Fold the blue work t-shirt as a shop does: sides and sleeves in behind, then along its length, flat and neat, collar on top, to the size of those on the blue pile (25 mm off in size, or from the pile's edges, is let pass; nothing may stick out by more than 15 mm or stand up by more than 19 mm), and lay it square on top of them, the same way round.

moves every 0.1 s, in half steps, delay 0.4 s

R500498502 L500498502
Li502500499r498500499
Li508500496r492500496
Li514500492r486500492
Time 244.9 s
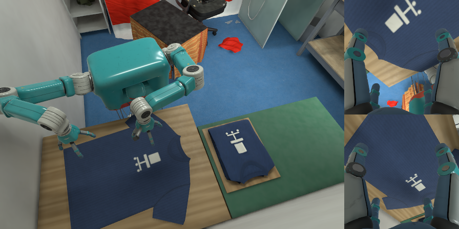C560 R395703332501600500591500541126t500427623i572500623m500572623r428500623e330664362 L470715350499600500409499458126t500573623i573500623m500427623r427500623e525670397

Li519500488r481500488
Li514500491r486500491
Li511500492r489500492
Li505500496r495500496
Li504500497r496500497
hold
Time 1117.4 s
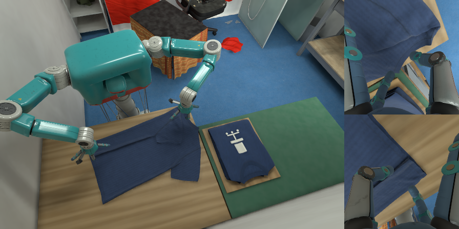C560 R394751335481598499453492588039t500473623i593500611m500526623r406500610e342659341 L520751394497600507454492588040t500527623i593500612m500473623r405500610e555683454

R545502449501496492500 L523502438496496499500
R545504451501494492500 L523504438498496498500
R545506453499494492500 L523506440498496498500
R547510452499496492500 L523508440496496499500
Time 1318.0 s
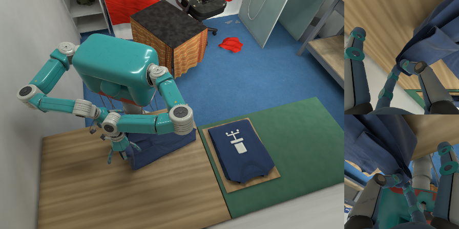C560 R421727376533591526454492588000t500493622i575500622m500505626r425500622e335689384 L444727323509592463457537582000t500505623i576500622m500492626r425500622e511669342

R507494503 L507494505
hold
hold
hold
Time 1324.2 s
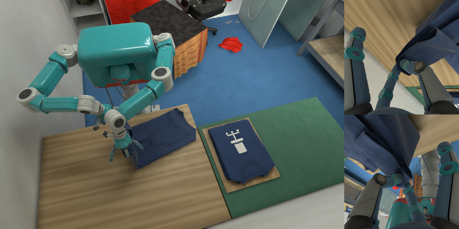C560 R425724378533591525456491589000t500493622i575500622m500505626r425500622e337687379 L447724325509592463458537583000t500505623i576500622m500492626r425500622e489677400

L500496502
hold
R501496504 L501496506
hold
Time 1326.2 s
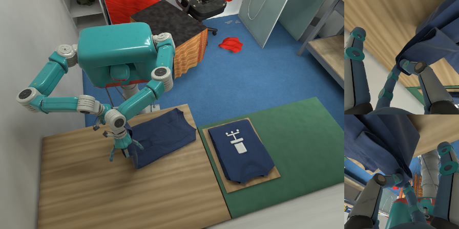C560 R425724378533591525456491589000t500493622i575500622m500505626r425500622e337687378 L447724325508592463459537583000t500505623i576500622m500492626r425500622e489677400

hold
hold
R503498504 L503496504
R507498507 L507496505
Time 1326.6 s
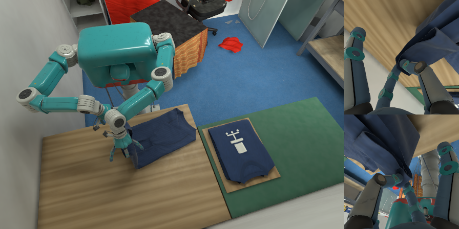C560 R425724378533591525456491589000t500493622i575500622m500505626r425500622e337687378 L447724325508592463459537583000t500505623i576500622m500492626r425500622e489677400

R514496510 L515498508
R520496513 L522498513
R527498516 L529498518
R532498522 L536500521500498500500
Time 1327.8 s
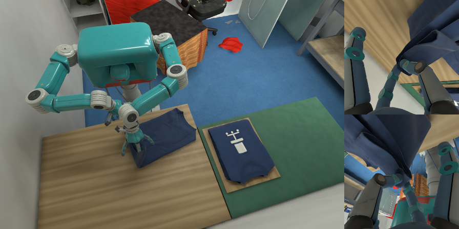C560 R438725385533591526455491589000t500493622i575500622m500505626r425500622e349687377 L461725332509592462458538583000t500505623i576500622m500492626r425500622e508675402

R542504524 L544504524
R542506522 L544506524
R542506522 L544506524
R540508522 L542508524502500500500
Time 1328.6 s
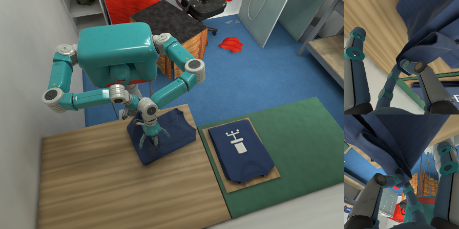C560 R457727395533591526454491588000t500493622i575500622m500505626r425500622e368687377 L481727342509592462457538582000t500505623i576500622m500492626r425500622e529674411

R514502510 L514502510
R507500507 L509500505
R503498504 L505498503
hold
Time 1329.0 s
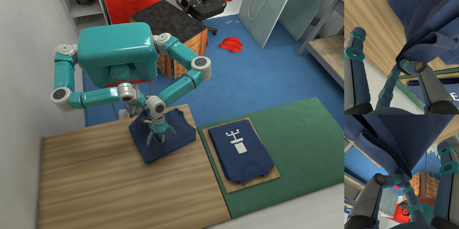C560 R465730399532591526454491588000t500493622i575500622m500505626r425500622e375687379 L489730346509592463457537582000t500505623i576500622m500492626r425500622e537675415

hold
hold
hold
L498496500
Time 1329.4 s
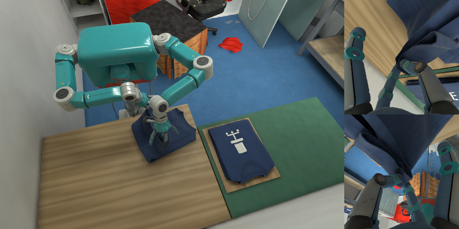C560 R467730400533591526454491588000t500493622i575500622m500505626r425500622e377688380 L491731347509592463458537582000t500505623i576500622m500492626r425500622e539675417

R496498501 L494496501 B500500501
R496498503 B501500503
L496498503 B501500505
R499496504500502500500 L496498503 B501500508
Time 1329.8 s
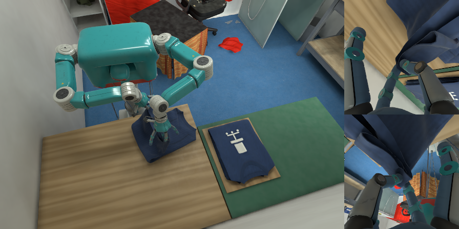C560 R467730400533591526454491588000t500493622i575500622m500505626r425500622e377688380 L491731347509592463458537582000t500505623i576500622m500492626r425500622e539675417

R497496507 L495496505498502500500 B502500511
R495496505 L493494505 B503501512
R492498501498502500500 L490498500500504500500 B503501512
R490498501500504500500 L484498498 B502502512
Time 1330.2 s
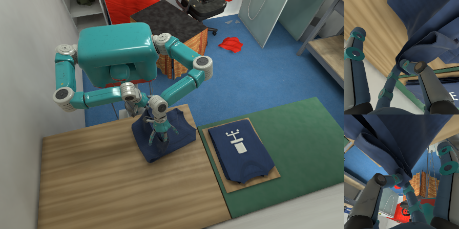C560 R467731400533591526454491588000t500493622i575500622m500505626r425500622e377688379 L491731347509592463457537582000t500505623i576500622m500492626r425500622e538675416

R488496502500506500500 L480496499500504500500 B503502513
R486496502500506500500 L477496497500506500500 B503503514
R486498500500506500500 L477498495500506500500 B503503514
R484498500500506500500 L473498496500506500500 B504504515
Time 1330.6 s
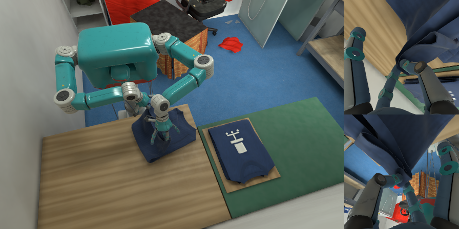C560 R468730401532591526452491587000t500493622i575500622m500505626r425500622e379687376 L493731348510592463456538582000t500505623i576500622m500492626r425500622e539675419

R484498504500506500500 L473496496498506500500 B505505516
R484498500500506500500 L473496494500506500500 B504506516
R482498501500506500500 L469496495500508500500 B504507516
R480496503500508500500 L467496495500508500500 B505507519
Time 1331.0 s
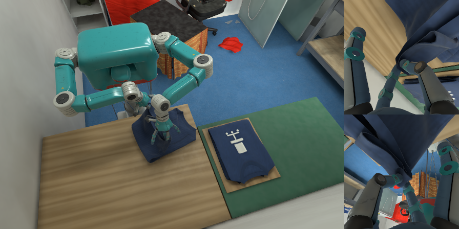C560 R468730401532591527452491587000t500493622i575500622m500505626r425500622e380687372 L493731349510592463456537582000t500505623i576500622m500492626r425500622e539676420

R480496503500508500500 L469496495498506500500 B505508519
R480498499500508500500 L467498493498508500500 B505509519
R478498501500508500500 L463496493500510500500 B505510521
R478496503500508500500 L463496493500508500500 B505511520
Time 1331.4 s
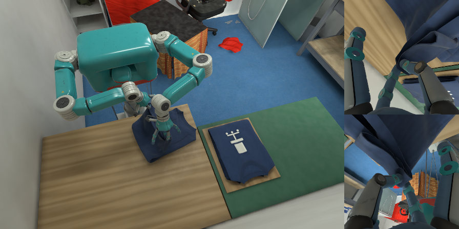C560 R468730402532591527451491587000t500493622i575500622m500505626r425500622e382687366 L494730349510592463455537581000t500505623i576500622m500492626r425500622e538676422

R478496501500508500500 L463496493500508500500 B506512521
R478498501500508500500 L463496493500508500500 B507513522
R478498499500510500500 L463498493500510500500 B507514521
R475498498500510500500 L456498490500510500500 B506515520
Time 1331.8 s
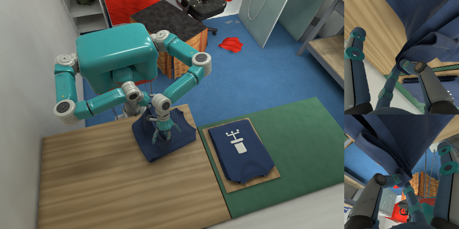C560 R468730402532591527451491587000t500493622i575500622m500505626r425500622e385686360 L494730350510592463455537581000t500505623i576500622m500492626r425500622e537676423

R472496500500510500500 L454496491498510498500 B507516520
R472496502500510500500 L456496492498510498500 B507517522
R478498501500510500500 L462498491500510500500 B508518519
R476498500500510500500 L456498490500510500500 B508519521
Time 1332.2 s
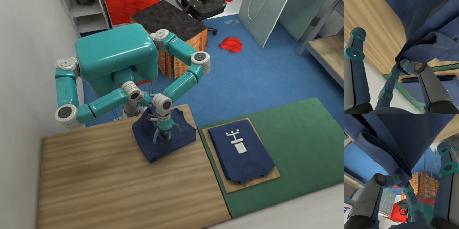C560 R469730402531591527451491586000t500493622i575500622m500505626r425500622e389685351 L495731350510592463454537581000t500505623i576500622m500492626r425500622e535677426

R474496500500510500500 L456496492500510500500 B509520518
R472496500500510500500 L454498491500510500500 B509521517
R474496500500510500500 L458496488500510500500 B509522516
R476498500500510500500 L456496488500510500500 B509523516
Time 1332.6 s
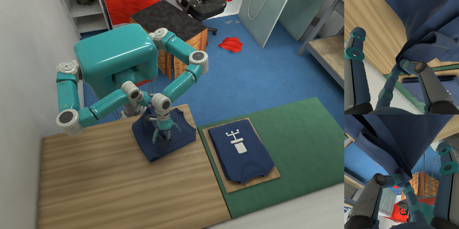C560 R469730403531591528450491586000t500493622i575500622m500505626r425500622e394684344 L495730351511592463454538580000t500505623i576500622m500492626r425500622e533677428

R476498502500508500500 L458496492498510500500 B510524516
R476498500500508500500 L460498492498510500500 B510525513
R477498497500510500500 L460498490500510500500 B509526508
R473496496500512500500 L454496487500510500500 B509527508
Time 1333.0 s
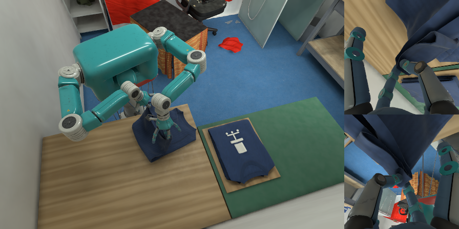C560 R468730403531591527451491587000t500493622i575500622m500505626r425500622e397684340 L494731351511592463454537581000t500505623i576500622m500492626r425500622e531677429

R472494500500510500500 L458494492500508498500 B509527510
R480498503500508500500 L469496495500508500500 B509528506
R482500499500508500500 L466498491500508500500 B508529506
R480498501500506500500 L467496493498508500500 B507530505
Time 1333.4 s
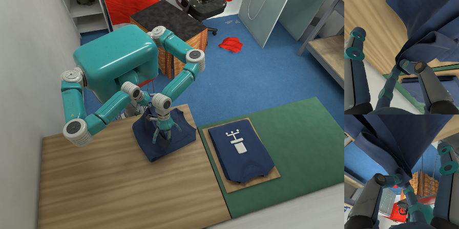C560 R468731402531591527451491586000t500493622i575500622m500505626r425500622e403683334 L494731350510592463454537581000t500505623i576500622m500492626r425500622e529678430

R480496501500506500500 L467496497500508500500 B507530505
R484496502498506500500 L473496498500506500500 B507531508
R488498502498504500500 L479498497500504500500 B506531505
R486498500500506500500 L477498495500504500500 B506532503
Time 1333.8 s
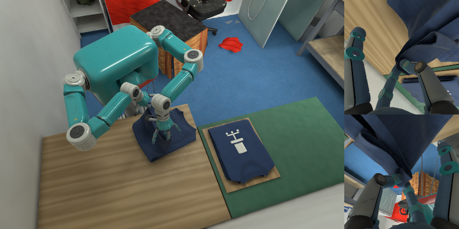C560 R468731402532591527452491587000t500493622i575500622m500505626r425500622e408682329 L494730350510592463455537581000t500505623i576500622m500492626r425500622e527678430

R484496502 L477496497500504498500 B506532506
R490496501500504500500 L484498498500504500500 B505533502
R492498499500504500500 L483498496500504500500 B504533501
R488498502e498514498 L484496498498504500500 B504533503
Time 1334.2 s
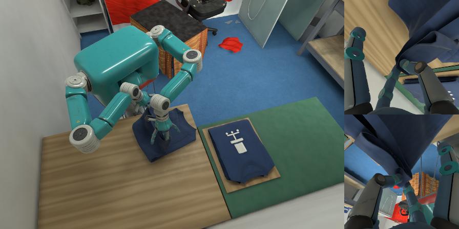C560 R467730402532591526452491587000t500493622i575500622m500505626r425500622e413682325 L492730349509592463456537582000t500505623i576500622m500492626r425500622e526678430

R492498503e504548497 L492496501 B504533505
Re510568502 L498498502 B503534504
R498496502500502500500e511568504 L494498501
R496496503e507544503 L492496501
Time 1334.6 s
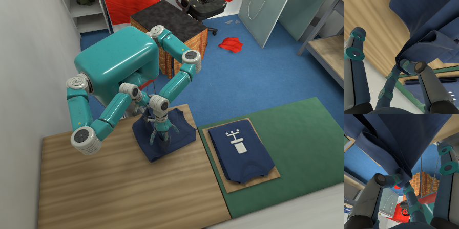C560 R467730401532591526453491588000t500493622i575500622m500505626r425500622e414681324 L491730348509592463457537582000t500505623i576500622m500492626r425500622e525678429

Re502512502
hold
hold
hold
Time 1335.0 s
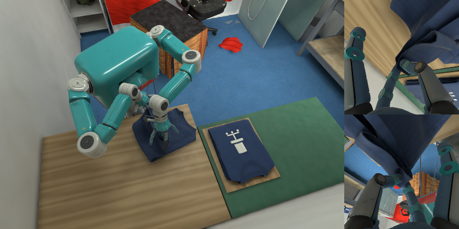C560 R466730401532591526454491588000t500493622i575500622m500505626r425500622e417694324 L491730348509592462457538582000t500505623i576500622m500492626r425500622e525678429

B500500500
hold
hold
R498498500 L494496499
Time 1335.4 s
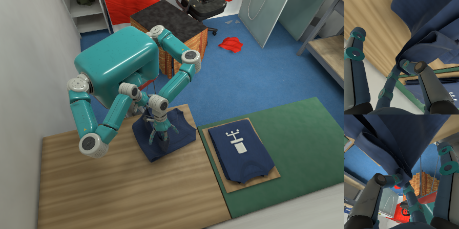C560 R466730401532591526454491588000t500493622i575500622m500505626r425500622e417695324 L491730348509592462457538582000t500505623i576500622m500492626r425500622e525678429

R498498498500502500500 L495498497500502500500
hold
hold
L501496504
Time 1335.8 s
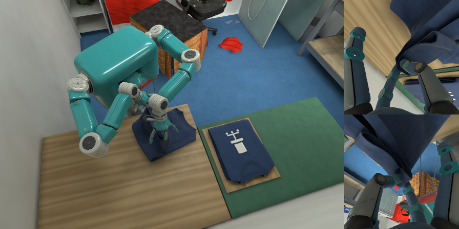C560 R466730402532591526453491588000t500493622i575500622m500505626r425500622e417695324 L491730349509592462456538582000t500505623i576500622m500492626r425500622e525678430

R502498500500498500500 L504498501500498500500
hold
hold
hold
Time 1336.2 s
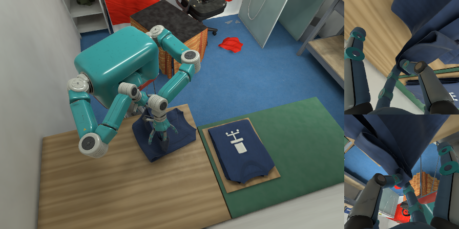C560 R466730402532591526455491589000t500493622i575500622m500505626r425500622e417695324 L490730348509592462457538582000t500505623i576500622m500492626r425500622e524678429

hold
hold
hold
hold
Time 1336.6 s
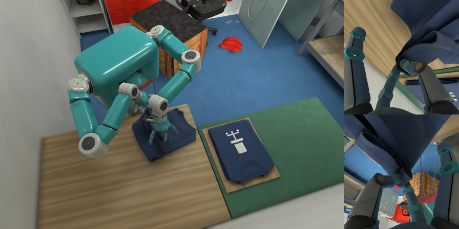C560 R466730401532591526454491588000t500493622i575500622m500505626r425500622e417695324 L491730348509592462457538582000t500505623i576500622m500492626r425500622e525678429

hold
hold
hold
R500500502 L500498502
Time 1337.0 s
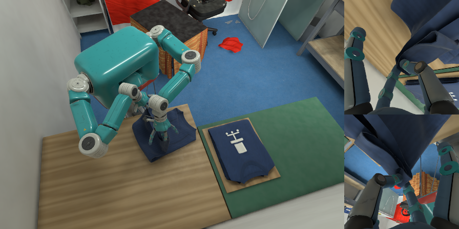C560 R466730401532591526454491588000t500493622i575500622m500505626r425500622e417695324 L491730348509592462457538582000t500505623i576500622m500492626r425500622e525678429

R503502504 L505502503
R509506505 L509506505
R513510506 L513508504
R515514506 L519512505
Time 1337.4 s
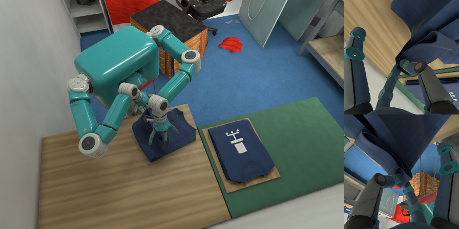C560 R466730401532591526454491588000t500493622i575500622m500505626r425500622e417695324 L491730348509592462457538582000t500505623i576500622m500492626r425500622e525678429

R517518508 L521516507
R520520509 L521520507
R522520509 L521520507
R520520511 L522520509502502500500
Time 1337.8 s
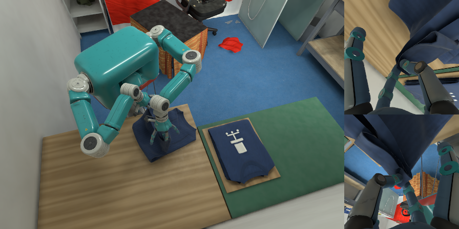C560 R468732402532591526454491588000t500493622i575500622m500505626r425500622e418696325 L492732349509592462457538582000t500505623i576500622m500492626r425500622e526679430

R520518511498502498500 L522518511
R520520511496502503500 L522518511
R520520511495500507500 L522520511503500504500
R520520513495500507500 L522520511503500506500
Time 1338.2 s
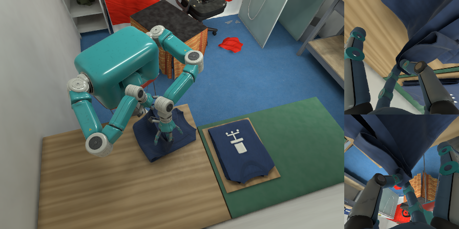C560 R473737403532591526454491588000t500493622i575500622m500505626r425500622e421700327 L497737350509592462457538582000t500505623i576500622m500492626r425500622e529682432

R520518513495500507500 L520520511503500504500
R518518511495500507500 L518520511503500504500
R518518511495500507500 L518518511503502504500
R516516512495500507500 L518516509503502504500
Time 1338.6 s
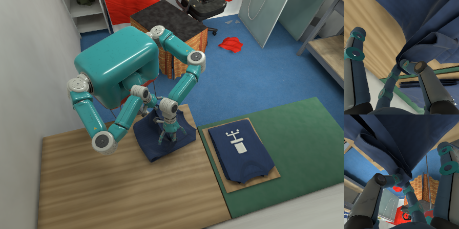C560 R478742406530592524455492589000t500493622i575500622m500505626r425500622e427702330 L502742352508593464457536583000t500505623i576500622m500492626r425500622e533684435

R512512510497500505500 L513512508502500502500
R507506505498500502500 L509506505
R503502504498500502500 L503502504500500500500
hold
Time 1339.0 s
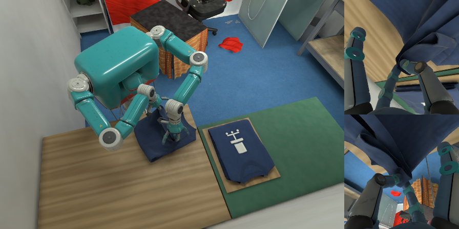C560 R482747408525595520455493589000t500493622i575500622m500505626r425500622e433703335 L507747354504594466457533584000t500505623i576500622m500492626r425500622e536688437

R500498502 L500498502
hold
hold
hold
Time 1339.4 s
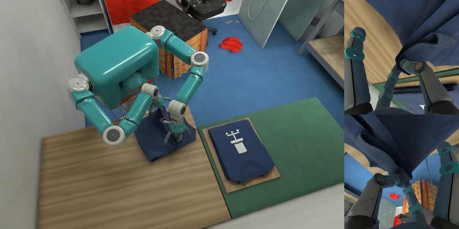C560 R484749409522596519455493589000t500493622i575500622m500505626r425500622e436704337 L509749356503594467456531584000t500505623i576500622m500492626r425500622e537689438

hold
R500500502 L500498502500500502500
R503502504498500500500 L502500502
R507506505496500503500 L505504503502500502500
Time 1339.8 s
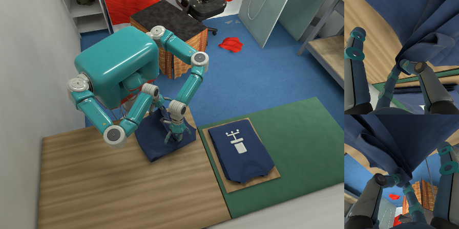C560 R484749409521596518455493589000t500493622i575500622m500505626r425500622e436704338 L509749356503594467456531584000t500505623i576500622m500492626r425500622e537689439

R509508507495500505500 L507506505503500504500
R514512510495500507500 L511510506503502506500
R516516512495500509500 L517514508503502506500
R518518511493500509500 L520516509505500505500
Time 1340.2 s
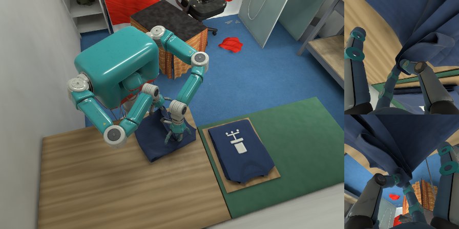C560 R485750410521596518455493589000t500493622i575500622m500505626r425500622e436704338 L510750356502594467456531584000t500505623i576500622m500492626r425500622e538690439

R520518511491498509500 L518518509505500507500
R520518513491498509500 L518518509503502508500
R518520513491500509500 L520518509503502508500
R516518512494500511500 L520518509505502507500
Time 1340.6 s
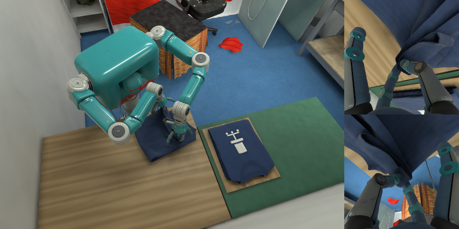C560 R488754412515598514456494589000t500493622i575500622m500505626r425500622e442704344 L513753357498595470456526586000t500505623i576500622m500492626r425500622e539693441

R516516510498500512500 L520520509505500509500
R518516509500500512500 L518518509505500509500
R516516510498500512500 L518518511505502509500
R514514510498500512500 L518520509503502508500
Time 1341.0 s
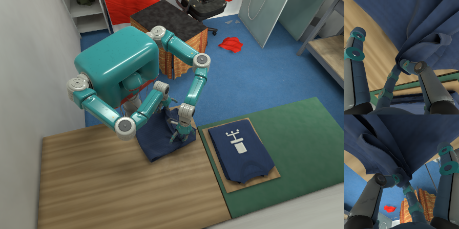C560 R492758414508599508455496589000t500493622i575500622m500505626r425500622e446704349 L517757359493596473455521587000t500505623i576500622m500492626r425500622e541695442

R516514510498500512500 L520520509503502508500
R518518509500500512500 L518520509503502510500
R518520511500500510500 L518518509503502508500
R516520512497500507500 L516518510503500508500
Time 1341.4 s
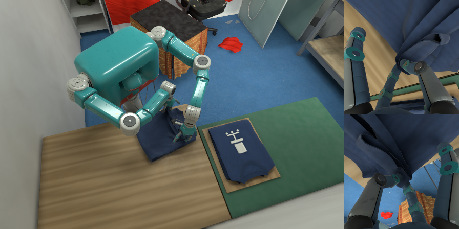C560 R495762416498600507456493589000t500493622i575500622m500505626r425500622e450706356 L521762361486596477455514588000t500505623i576500622m500492626r425500622e541700444

R516518512497498505500 L515516508503500506500
R514514510497498505500 L513512506503500504500
R511512508 L509508505503500504500
R507508507 L505506505
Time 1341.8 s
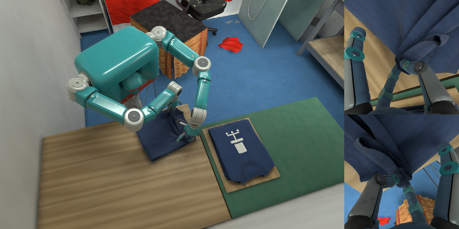C560 R499767418489599506456489589000t500493622i575500622m500505626r425500622e454707363 L525767363479596480455509589000t500505623i576500622m500492626r425500622e542704445

R503504506500500500500 L503502504
L502498502
hold
hold
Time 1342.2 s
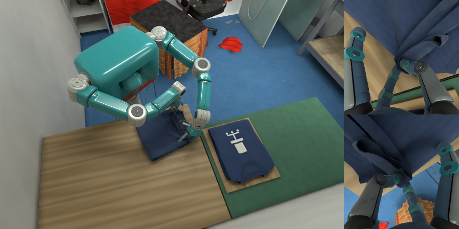C560 R502771420485599504456490589000t500493622i575500622m500505626r425500622e456709369 L528771364475595482455505589000t500505623i576500622m500492626r425500622e541706445

hold
hold
hold
hold
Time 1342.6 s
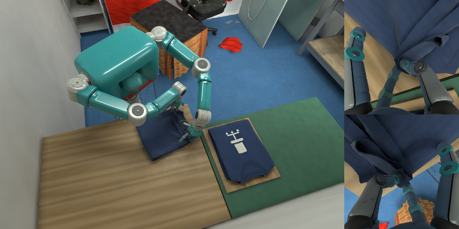C560 R503771420485599504456490589000t500493622i575500622m500505626r425500622e457709370 L529771365475595482455505589000t500505623i576500622m500492626r425500622e542707446

hold
hold
hold
hold
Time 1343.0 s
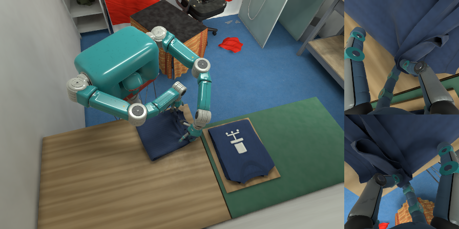C560 R503771420485599504456490589000t500493622i575500622m500505626r425500622e457709370 L529771365475595482455505589000t500505623i576500622m500492626r425500622e542707446

R500498502
hold
hold
hold
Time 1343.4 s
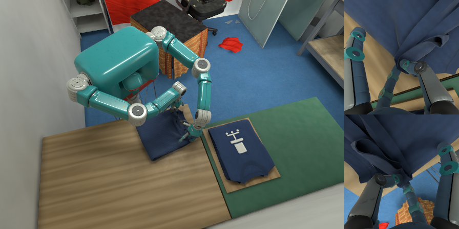C560 R503771420485599504456490589000t500493622i575500622m500505626r425500622e457709370 L529771365475595482455505589000t500505623i576500622m500492626r425500622e542707446

hold
hold
hold
hold
